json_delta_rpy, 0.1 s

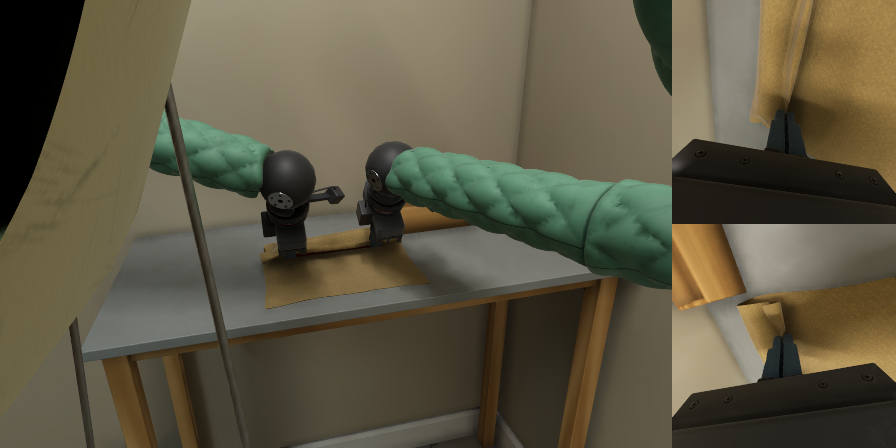R 697 -337 31, 56 6 -83, -82 -9 -56, 2. L 668 -169 35, 57 6 -82, -82 -9 -57, 2. Base. Camera -127 -214 400, 93 -5 -37, -8 -100 -5

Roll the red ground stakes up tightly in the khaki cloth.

{"right": {"position": {"x": 0.0, "y": 0.0, "z": -0.7}, "grip": 0.15}, "left": {"position": {"x": -0.5, "y": 0.1, "z": -0.7}, "rotation": {"roll": 0.1, "pitch": -0.3, "yaw": 0.0}, "grip": 0.14}}
